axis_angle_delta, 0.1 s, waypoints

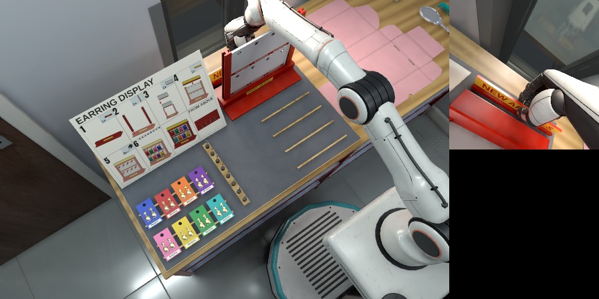R 859 5 62, -30 0 -95, 95 0 -30, 2, tips 22 55 175, 34 79 178, 9 79 178, -14 58 84, -30 57 76. Base. Camera 259 485 1096, 30 -20 -93, -56 -83 0

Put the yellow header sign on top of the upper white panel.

position: 0.1 0.1 3.8; rotation: 0.35 0.64 -0.68 0.8; gripper: 0.0; thumb: 0.2 2.1 -0.8; index: -0.3 -1.3 -0.4; middle: -0.1 -1.2 -0.5; ring: 0.0 0.1 -0.3; little: 0.0 0.0 -0.2
base: 0.0 0.0 0.0
